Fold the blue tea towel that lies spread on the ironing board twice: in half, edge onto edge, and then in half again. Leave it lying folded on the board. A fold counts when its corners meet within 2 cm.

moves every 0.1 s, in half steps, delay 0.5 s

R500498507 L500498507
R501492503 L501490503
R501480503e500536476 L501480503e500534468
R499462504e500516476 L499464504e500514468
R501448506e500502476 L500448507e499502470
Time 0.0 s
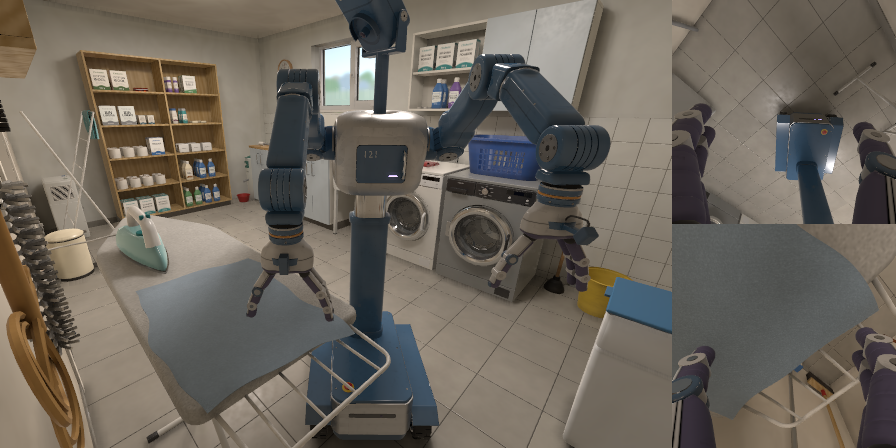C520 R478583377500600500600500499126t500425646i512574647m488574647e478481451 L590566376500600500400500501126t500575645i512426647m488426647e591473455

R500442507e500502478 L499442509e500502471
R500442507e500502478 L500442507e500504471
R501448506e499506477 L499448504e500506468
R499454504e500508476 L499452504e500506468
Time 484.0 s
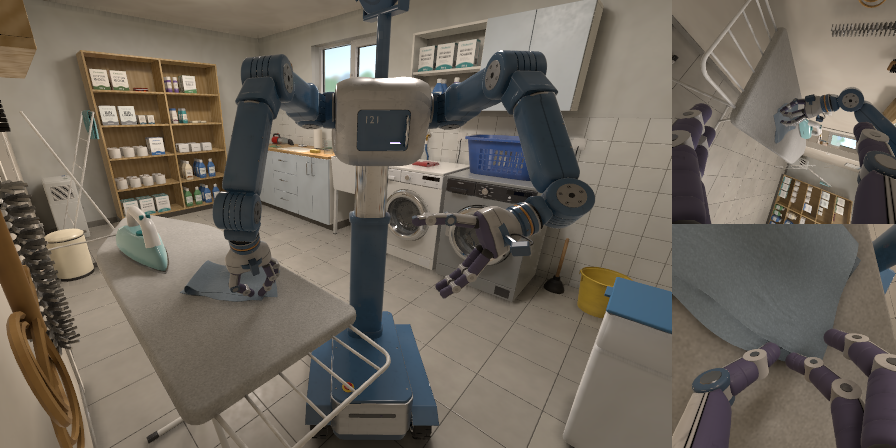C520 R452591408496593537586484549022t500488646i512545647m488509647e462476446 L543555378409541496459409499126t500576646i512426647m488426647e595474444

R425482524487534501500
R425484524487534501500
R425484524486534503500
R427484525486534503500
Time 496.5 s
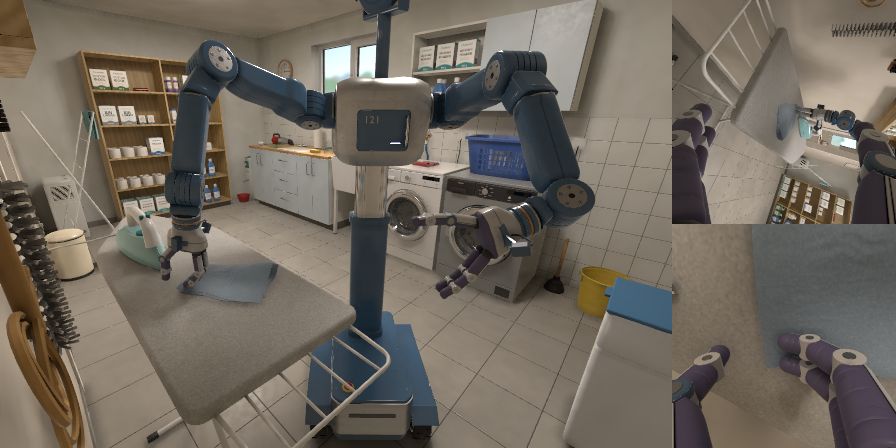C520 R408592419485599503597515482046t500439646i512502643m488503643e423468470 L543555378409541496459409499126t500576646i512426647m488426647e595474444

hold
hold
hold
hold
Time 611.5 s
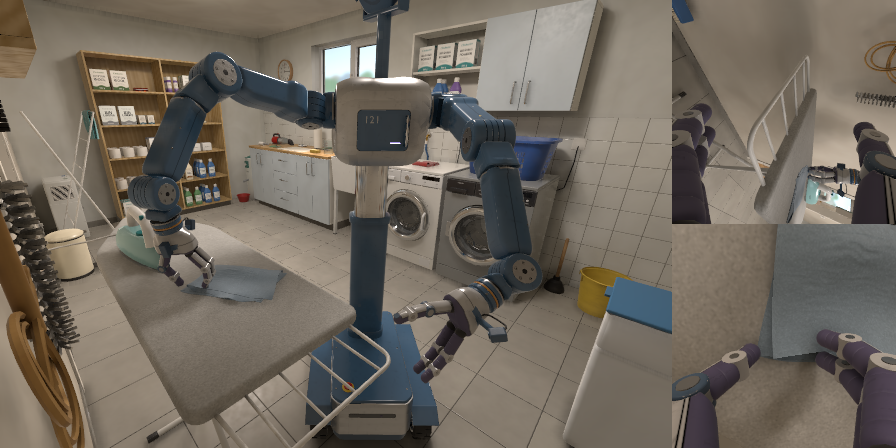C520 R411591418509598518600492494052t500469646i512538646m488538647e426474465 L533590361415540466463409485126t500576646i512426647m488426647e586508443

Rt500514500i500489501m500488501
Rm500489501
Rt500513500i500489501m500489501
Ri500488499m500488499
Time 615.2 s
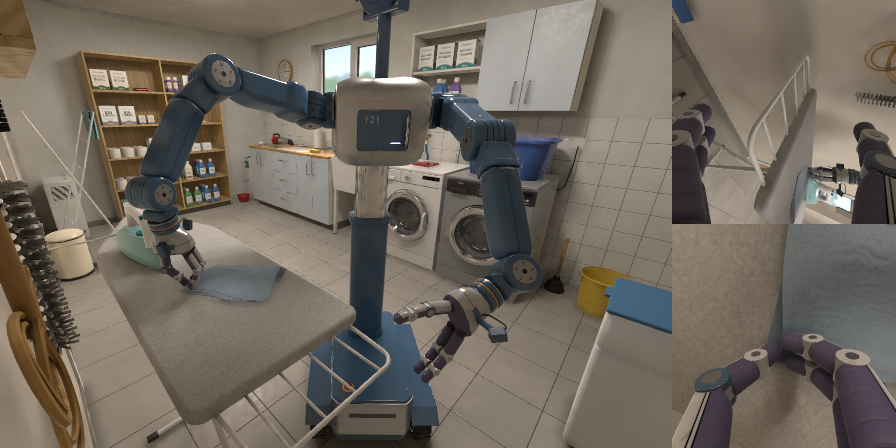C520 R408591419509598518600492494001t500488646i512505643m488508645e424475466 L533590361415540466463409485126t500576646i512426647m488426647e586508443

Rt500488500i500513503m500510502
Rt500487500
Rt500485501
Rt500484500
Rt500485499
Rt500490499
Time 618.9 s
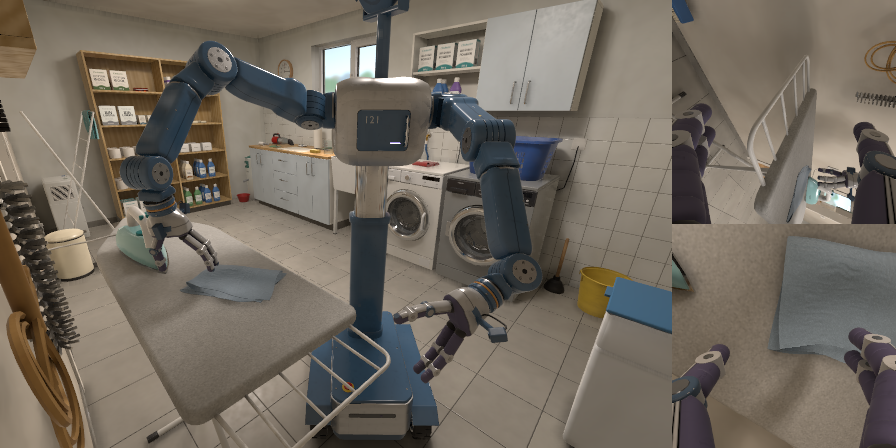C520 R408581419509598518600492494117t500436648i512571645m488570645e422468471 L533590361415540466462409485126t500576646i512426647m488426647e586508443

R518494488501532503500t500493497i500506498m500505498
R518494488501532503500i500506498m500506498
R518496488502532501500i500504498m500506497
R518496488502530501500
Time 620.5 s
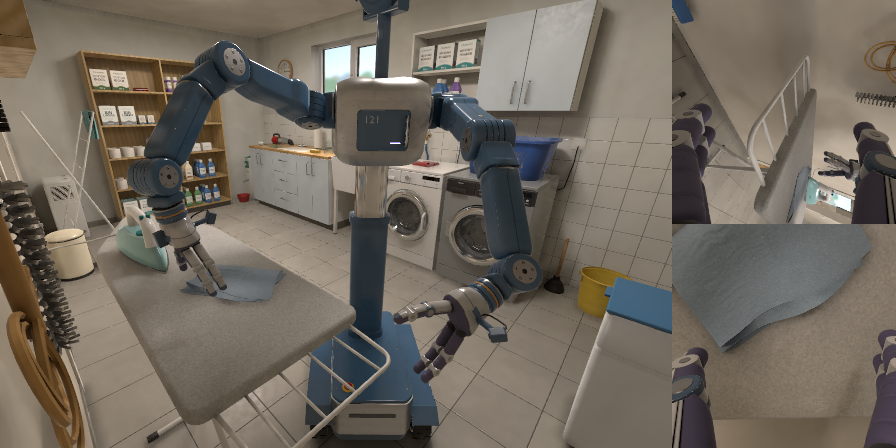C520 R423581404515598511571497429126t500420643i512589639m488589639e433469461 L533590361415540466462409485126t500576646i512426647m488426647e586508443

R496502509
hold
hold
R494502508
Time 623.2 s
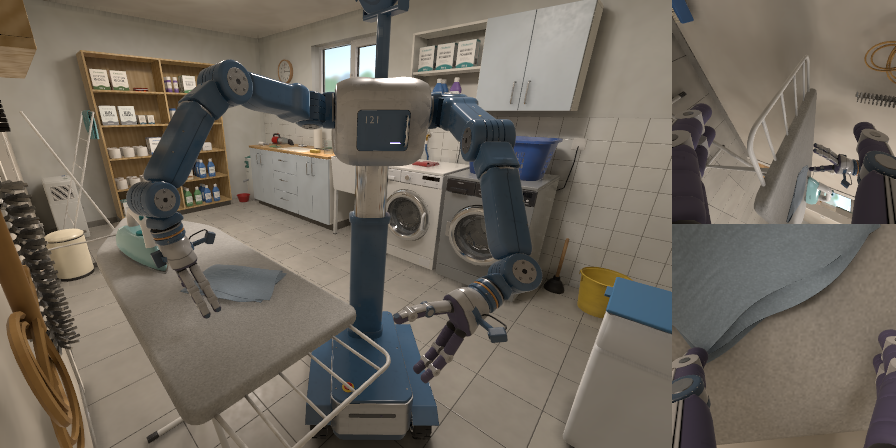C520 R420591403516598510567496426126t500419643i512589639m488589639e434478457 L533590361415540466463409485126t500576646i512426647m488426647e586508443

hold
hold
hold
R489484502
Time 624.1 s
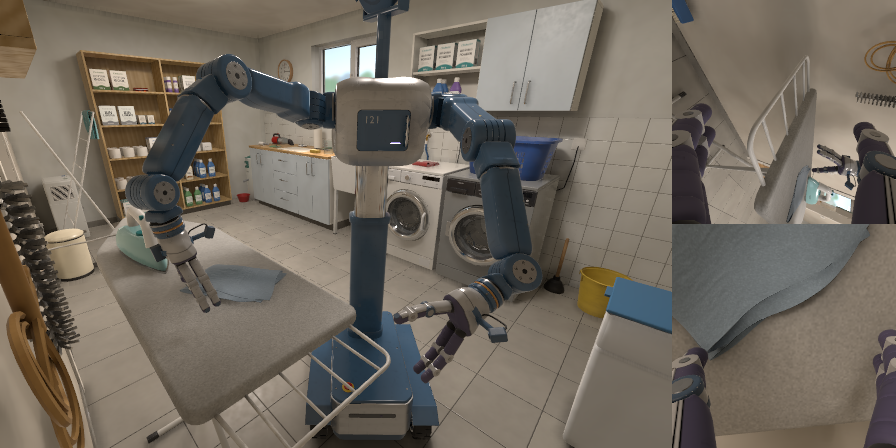C520 R420588403516598510567496426126t500419643i512589639m488589639e433476458 L533590361415540466462409485126t500576646i512426647m488426647e586508443

R488476499
R494488505
hold
hold
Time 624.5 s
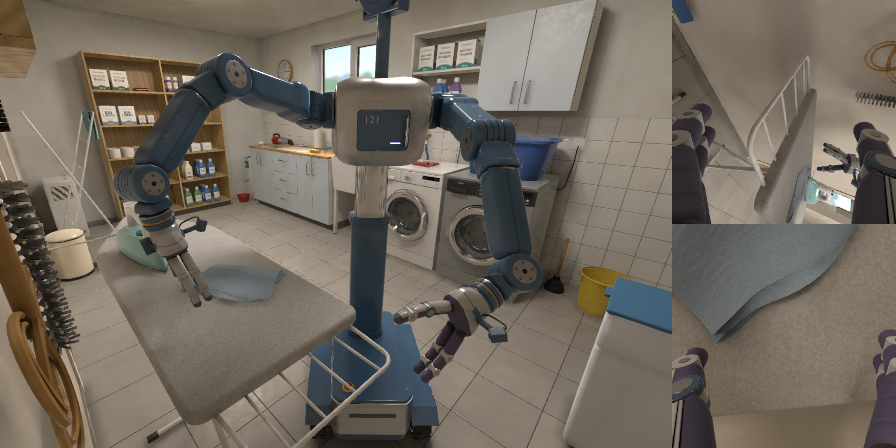C520 R417581399516598510567496426126t500419643i512589639m488589639e433475459 L533590361415540466463409485126t500576646i512426647m488426647e586508443

hold
hold
hold
R497498512
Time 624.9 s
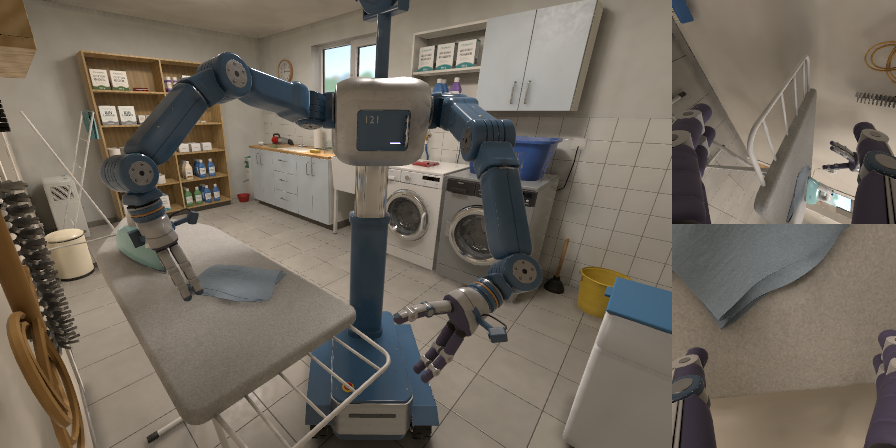C520 R415578398516598510567496426126t500419643i512589639m488589639e433475459 L533590361415540466462409485126t500576646i512426647m488426647e586508443

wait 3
R521506512
R543518512
R554524513
R554526513
R553526512
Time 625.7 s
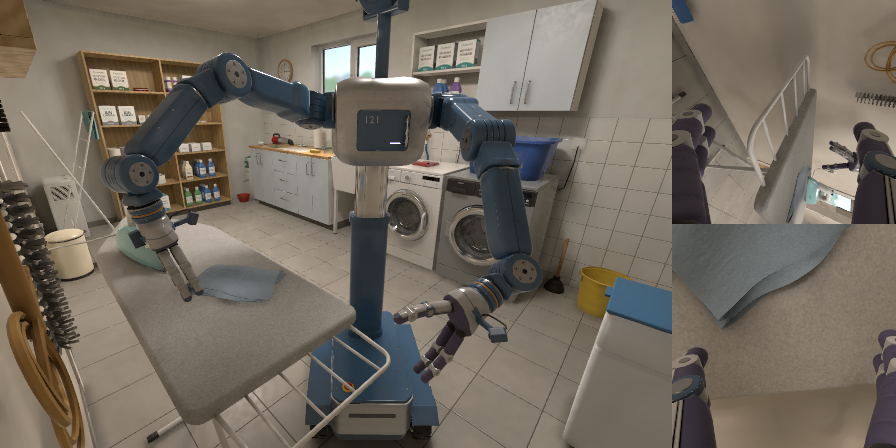C520 R415578398516598510567496426126t500419643i512589639m488589639e433475459 L533590361415540466462409485126t500576646i512426647m488426647e586508443

R548526511
R537524510
R523524509
R510522507
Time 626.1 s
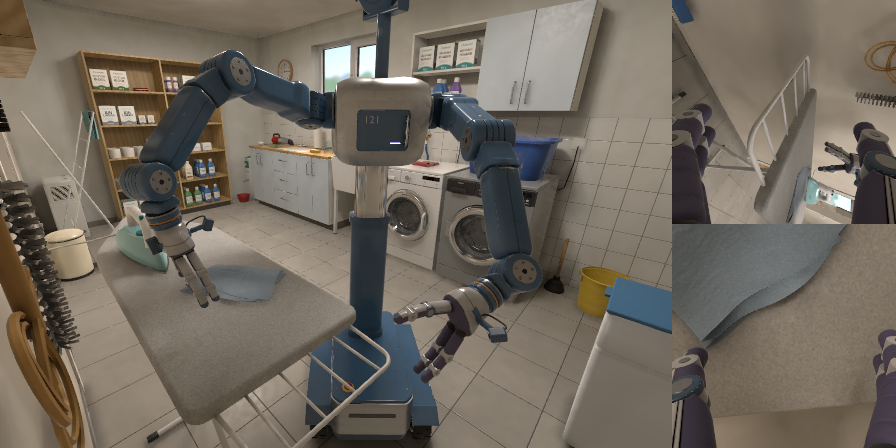C520 R425584398516598510567497426126t500419643i512589639m488589639e437473457 L533590361415540466463409485126t500576646i512426647m488426647e586508443

R500518507
R497514508
R497512508
hold
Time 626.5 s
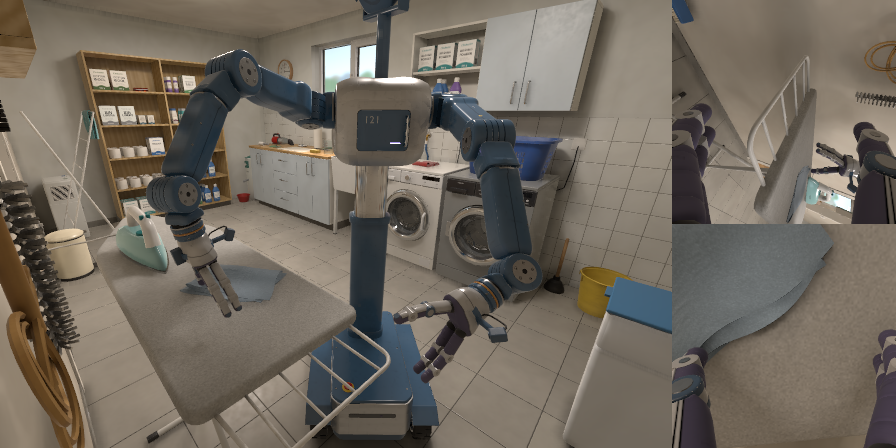C520 R434590399516598510567497426126t500419643i512589639m488589639e441474454 L533590361415540466462409485126t500576646i512426647m488426647e586508443

R497500508
hold
hold
hold
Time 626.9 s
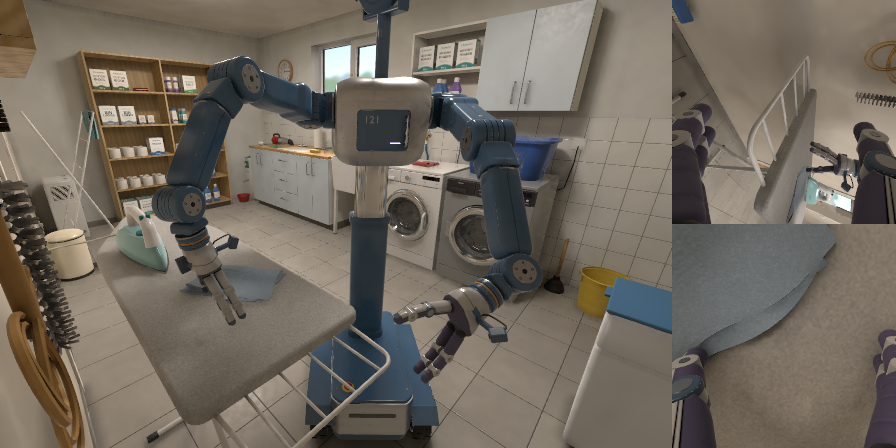C520 R434593399516598510567497426126t500419643i512589639m488589639e442477453 L533589361415540466462409485126t500576646i512426647m488426647e586508443

R500500507
R505500506
R508500506
R508498506
hold
R502498508
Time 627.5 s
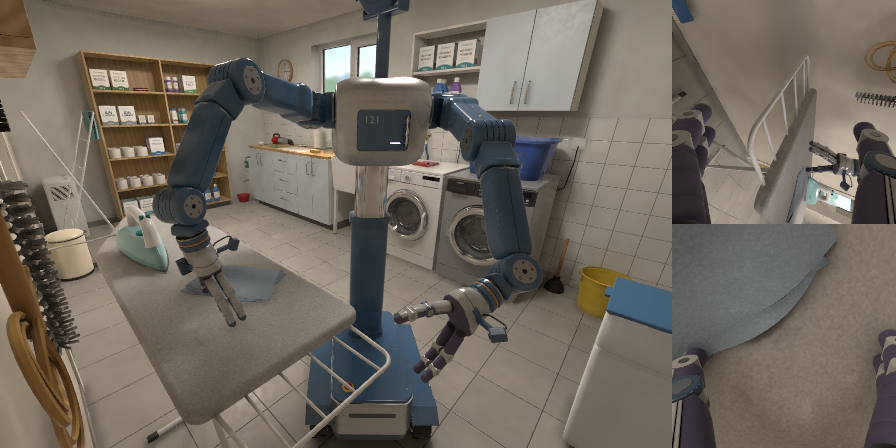C520 R434594399515598510567497426126t500419643i512589639m488589639e443478452 L533590361415540466463409485126t500576646i512426647m488426647e586508443

hold
hold
hold
hold
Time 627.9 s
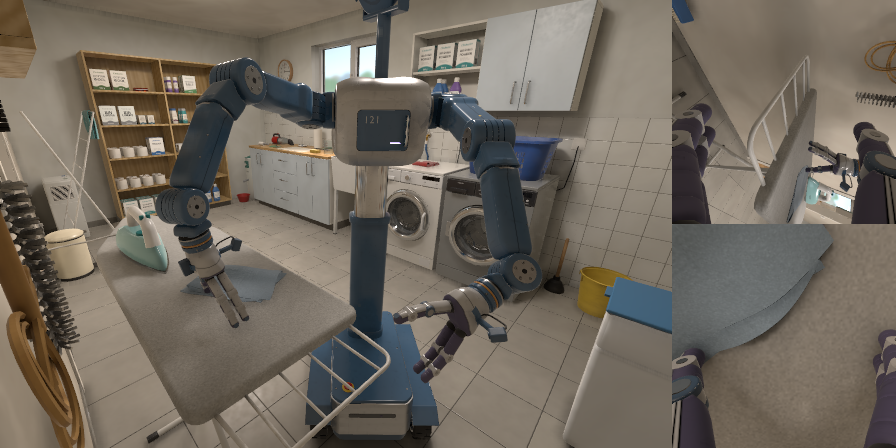C520 R436594399515598510568497426126t500417642i512589639m488589639e444477452 L533590361415540466462409485126t500576646i512426647m488426647e586508443

R493498507
R487498508
R484498509
R483500508
R483500508
R484498509
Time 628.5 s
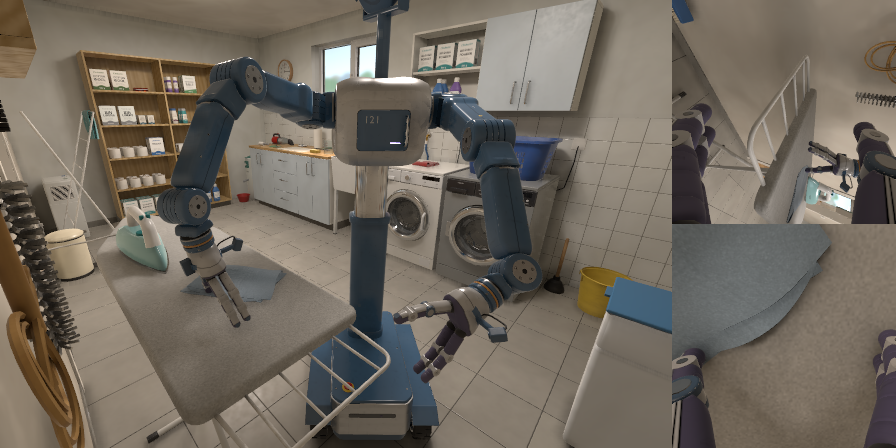C520 R436594399515598510568497426126t500417642i512589639m488589639e443477452 L533590361415540466463409485126t500576646i512426647m488426647e586508443

R487498508
hold
R494500508
hold
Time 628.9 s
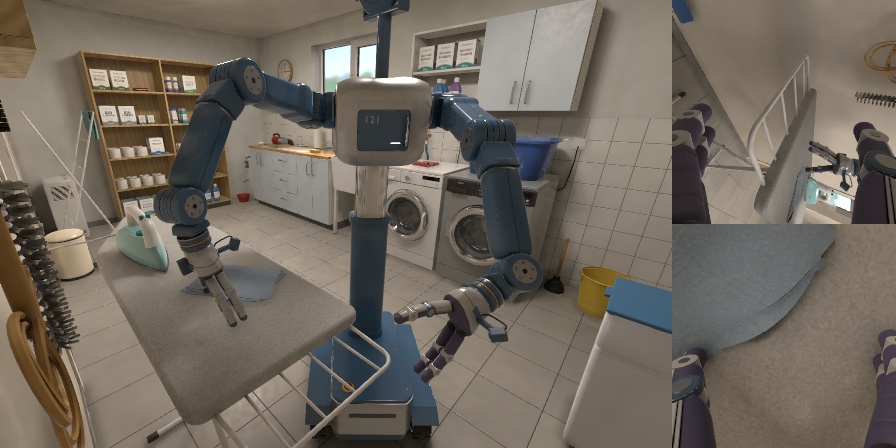C520 R434594399516598510567497426126t500419643i512589639m488589639e442478452 L533589361415540466463408485126t500576646i512426647m488426647e586508443

hold
hold
hold
R500500507
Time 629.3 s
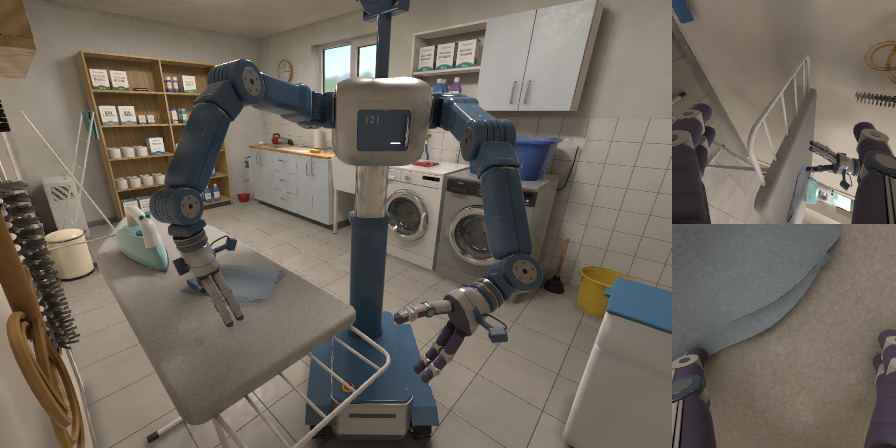C520 R433594399516598510567497426126t500420643i512589639m488589639e442478453 L533590361415540466463408485126t500576646i512426647m488426647e586508443

R504500508
R507500507
R509498508
R510498507
R512498508
R510500507
R507500507
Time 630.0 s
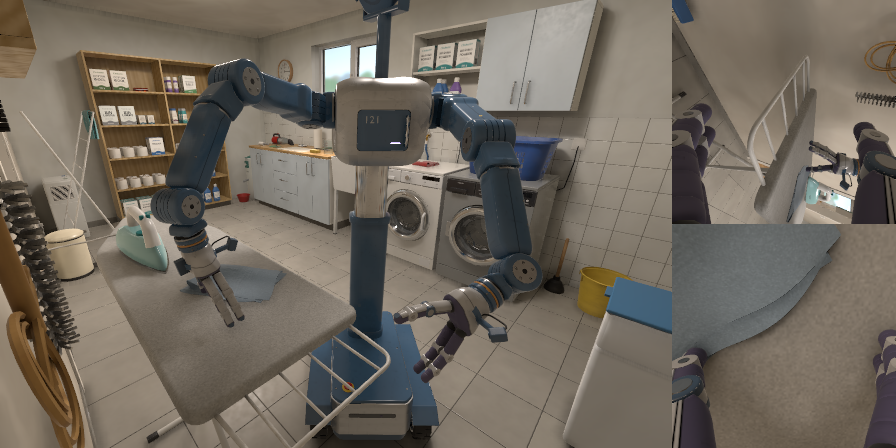C520 R434594399515598510567497426126t500418642i512589639m488589639e442478452 L533590361415540466462409485126t500576646i512426647m488426647e586508443

R504500508
hold
R500498507
hold
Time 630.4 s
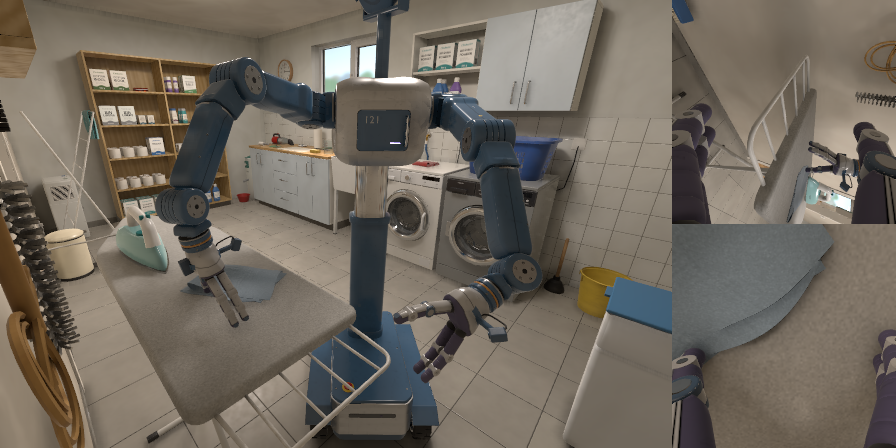C520 R436594399515598510568497426126t500417642i512589639m488589639e444477452 L533589361415540466463409485126t500576646i512426647m488426647e586508443

hold
R498488506
R498476506
R498468506
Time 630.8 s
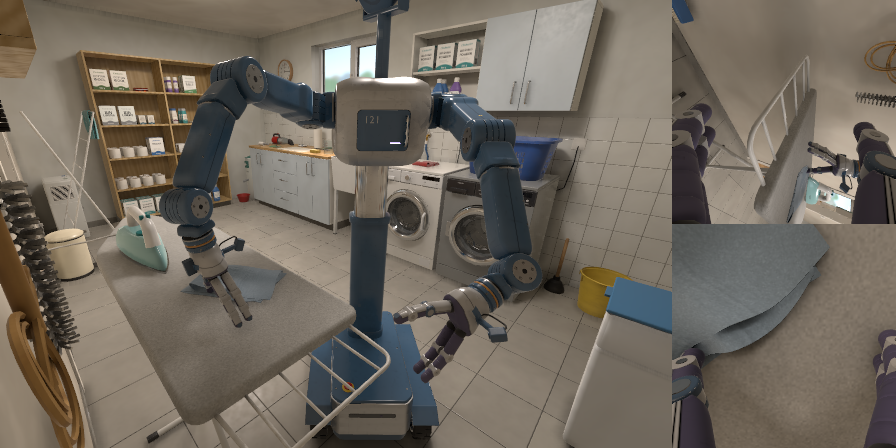C520 R437594399515598510568497426126t500417642i512589639m488589639e444477452 L533590361415540466462409485126t500576646i512426647m488426647e586508443

R497466505
R495472497
R492476490
R493480486
R494480484
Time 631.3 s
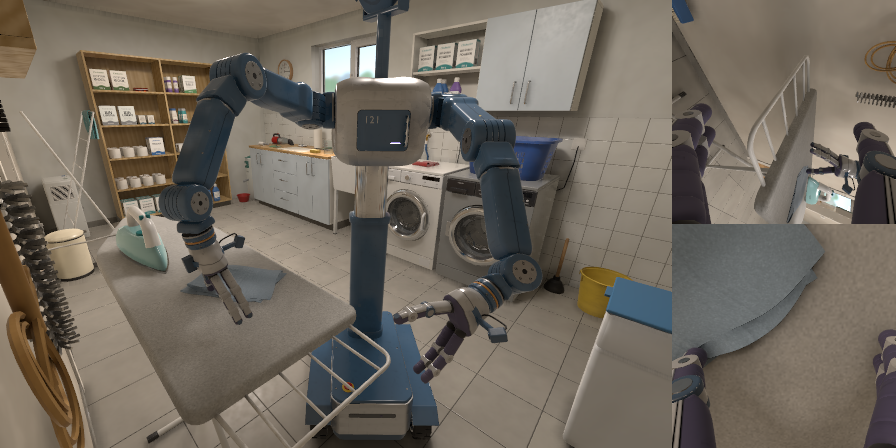C520 R437591399516598510567497426126t500419643i512589639m488589639e443474453 L533590361415540466463409485126t500576646i512426647m488426647e586508443

R497486493
R498492503
hold
hold
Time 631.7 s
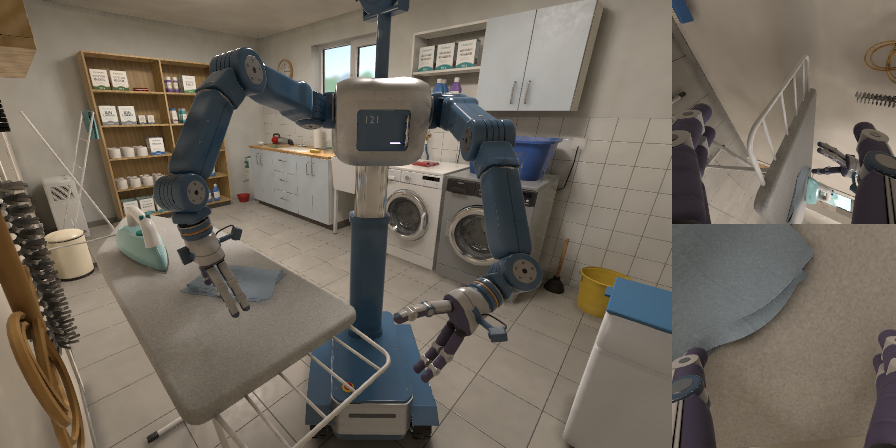C520 R437586396516598510567496426126t500419643i512589639m488589639e444473453 L533589361415540466462409485126t500576646i512426647m488426647e586508443

hold
hold
R482504516
R466512525
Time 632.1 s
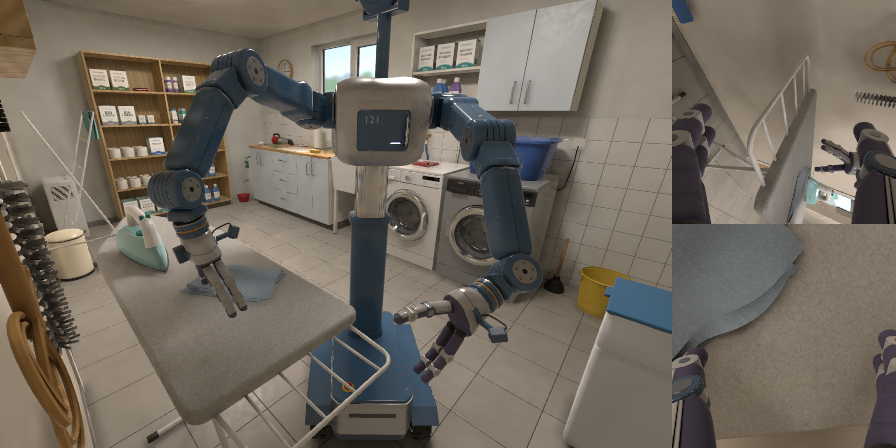C520 R437585394516598510567496426126t500419643i512589639m488589639e444473453 L533589361415540466463408485126t500576646i512426647m488426647e586508443

R460516531
R465514527
R476516520
R487518513
R496520509
R498516506
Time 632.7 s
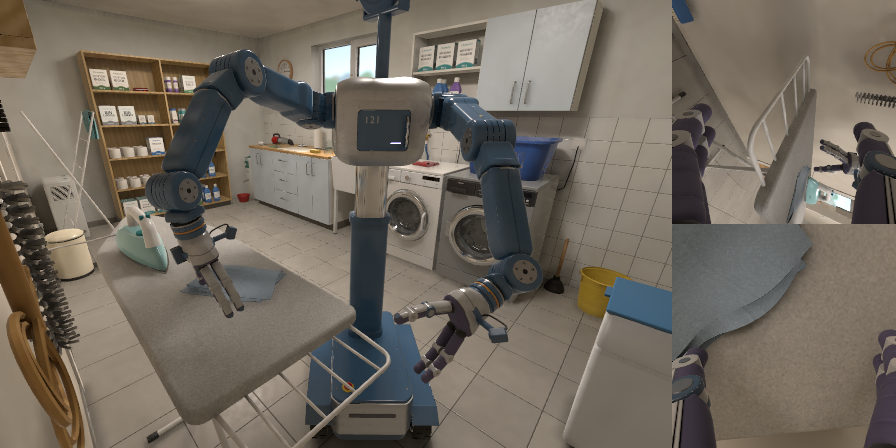C520 R433587396516598510567496426126t500419643i512589639m488589639e441474454 L533590361415540466463408485126t500576646i512426647m488426647e586508443

R497514508
R496510509
R497504508
hold
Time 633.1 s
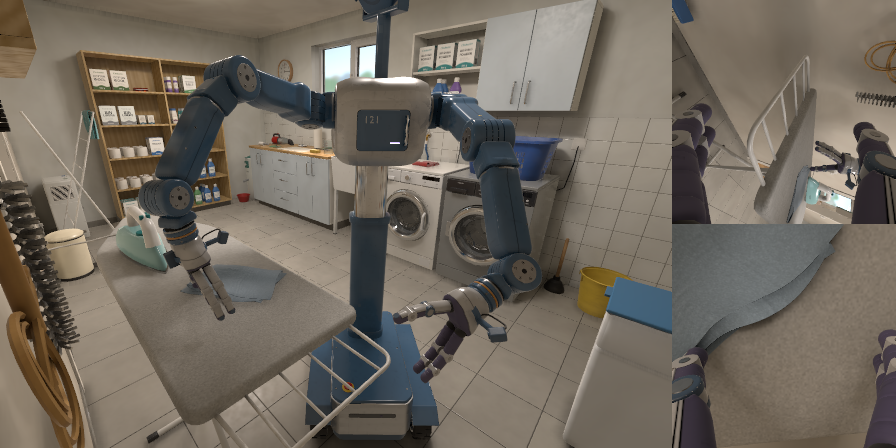C520 R429591399516598510567496426126t500419643i512589639m488589639e440478454 L533590361415540466462409485126t500576646i512426647m488426647e586508443

hold
R496500509
hold
hold
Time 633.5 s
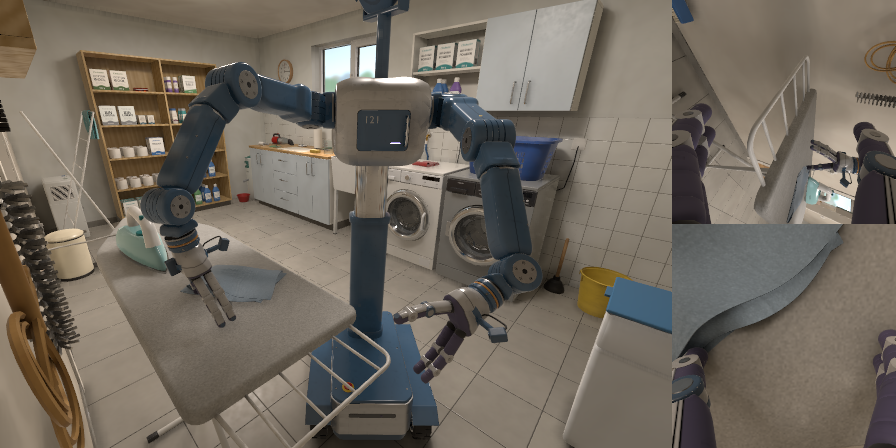C520 R429594398516598510567497426126t500419643i512589639m488589639e440480453 L533589361415540466462409485126t500576646i512426647m488426647e586508443

R502500508
R506500509
R510500507
R510498507
R510498507
R510498507
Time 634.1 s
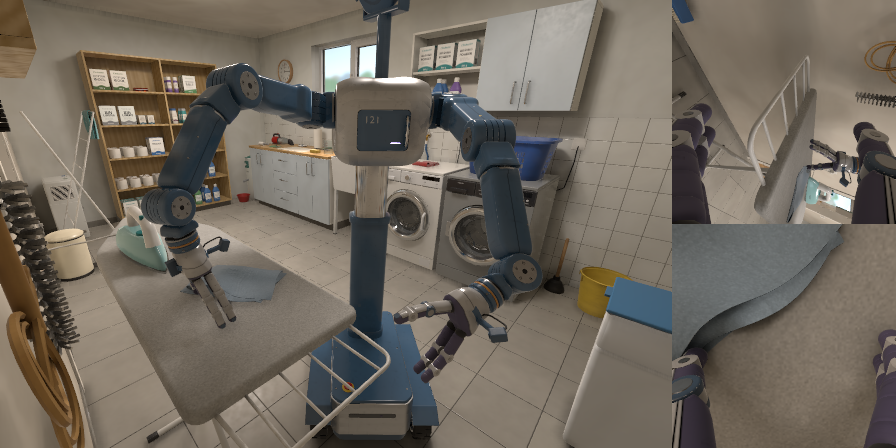C520 R429594398515598510567497426126t500419643i512589639m488589639e441480453 L533590361415540466463408485126t500576646i512426647m488426647e586508443

hold
hold
R500498507
hold
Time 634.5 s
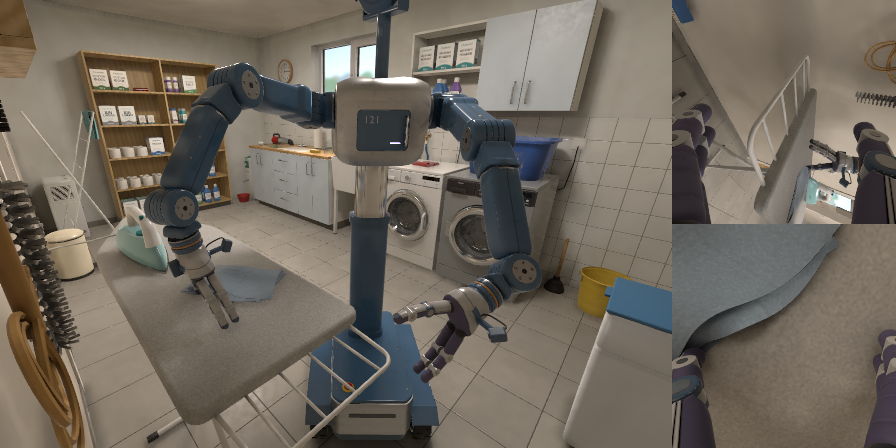C520 R431594398515598510568497426126t500418642i512589639m488589639e442480452 L533590361415540466462409485126t500576646i512426647m488426647e586508443

hold
hold
R498488506
R497476505
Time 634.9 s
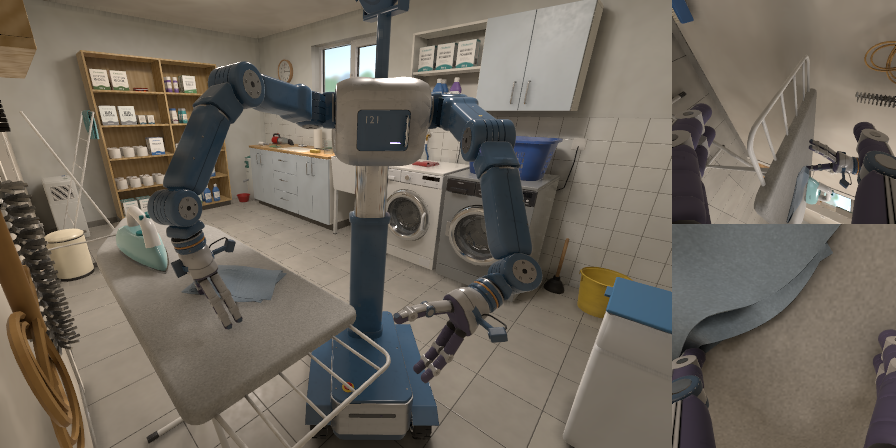C520 R433594398515598510568497426126t500417642i512589639m488589639e442479452 L533590361415540466462409485126t500576646i512426647m488426647e586508443

R494470501
R491470499
R488474497
R484476492
R482478490
R484480492
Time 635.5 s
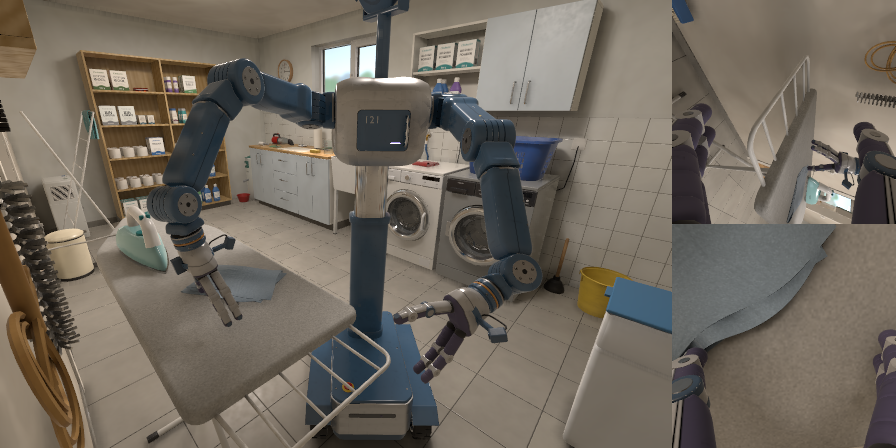C520 R432591397516598510567497426126t500419643i512589639m488589639e442477453 L533590361415540466463409485126t500576646i512426647m488426647e586508443

R486482495
R488484497503500499500
R488484499
R492488504
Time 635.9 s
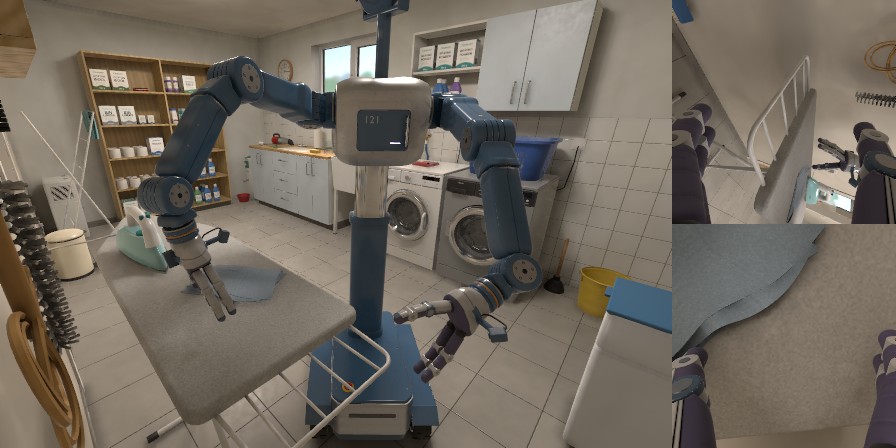C520 R430587394516598510567496426126t500419643i512589639m488589639e442477453 L533590361415540466462409485126t500576646i512426647m488426647e586508443

R497494512
hold
hold
hold
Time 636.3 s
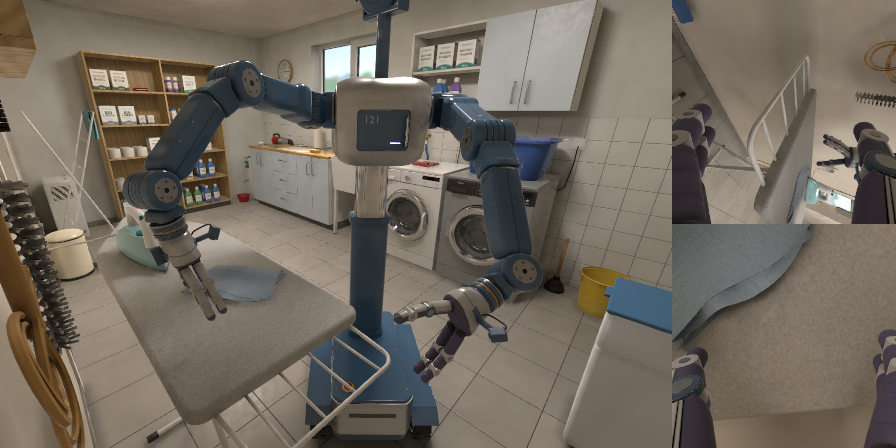C520 R427583390516598510568496426126t500419643i512589639m488589639e442480452 L533589361415540466462408485126t500576646i512426647m488426647e586508443

hold
hold
hold
R504502522
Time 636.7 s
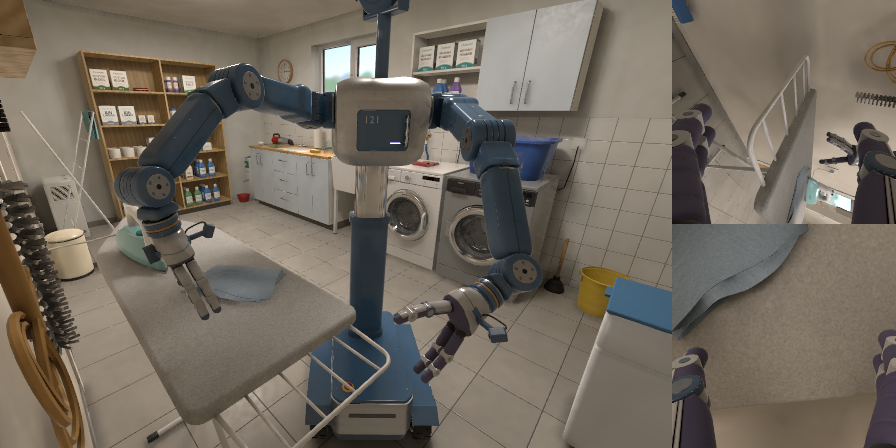C520 R426582389516598510568496426126t500419643i512589639m488589639e442480452 L533590361415540466462409485126t500576646i512426647m488426647e586508443

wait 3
R538498516501502498500
R573494511499502497500
R589490508497500498500
R591490509495500497500
R589492508496500495500
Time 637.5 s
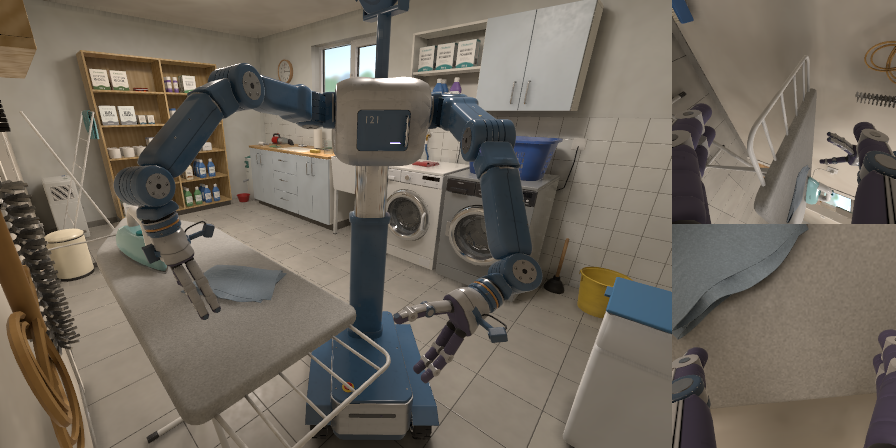C520 R426582389516598510568496426126t500419643i512589639m488589639e442480452 L533590361415540466462409485126t500576646i512426647m488426647e586508443

R586494505496500495500
R585498503
R587504504497502498500
R587512504
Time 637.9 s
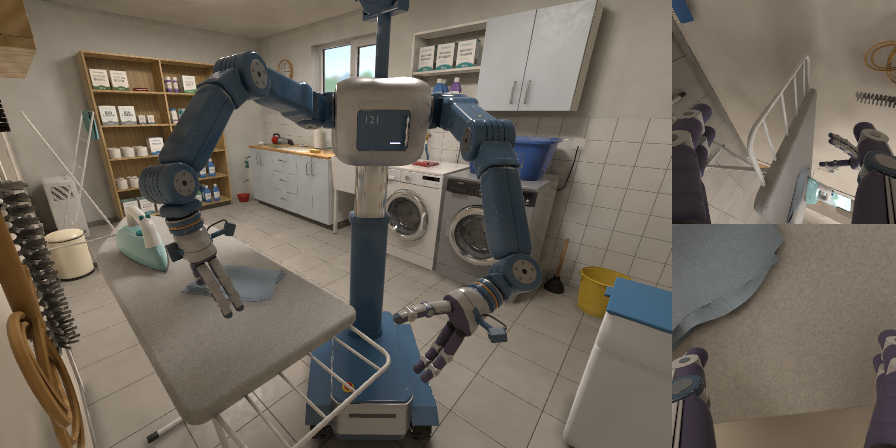C520 R442580388518598507568493427126t500419643i512589639m488589639e448472451 L533590361415540466463408485126t500576646i512426647m488426647e586508443

R581516505
R552512506
hold
R499498504
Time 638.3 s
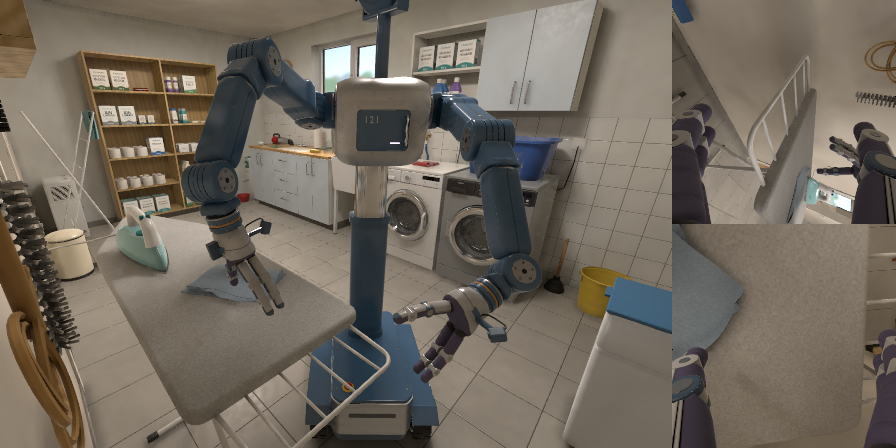C520 R461581388520598505567490427126t500419643i512589639m488589639e458467449 L533590361415540466462409485126t500576646i512426647m488426647e586508443

hold
R497498505
R492506509
R485516511
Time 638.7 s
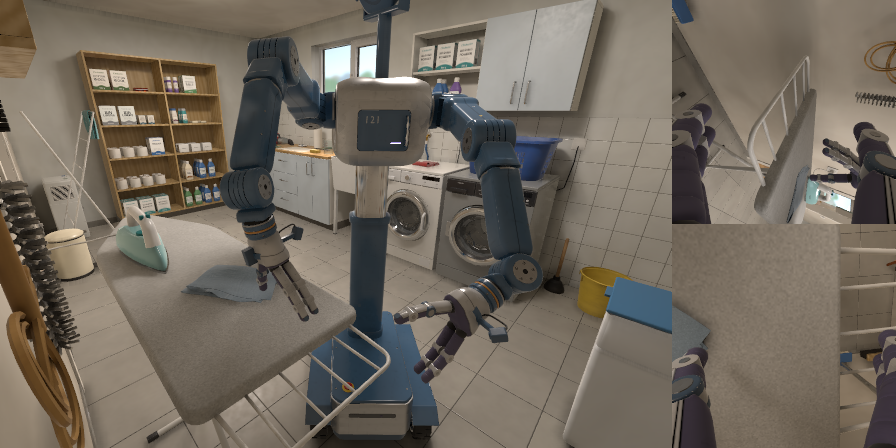C520 R472583388520598504567490427126t500419643i512589639m488589639e465467448 L533590360415540466463408485126t500576646i512426647m488426647e586508443

R481520514
R482518512
R486516510
R493516507
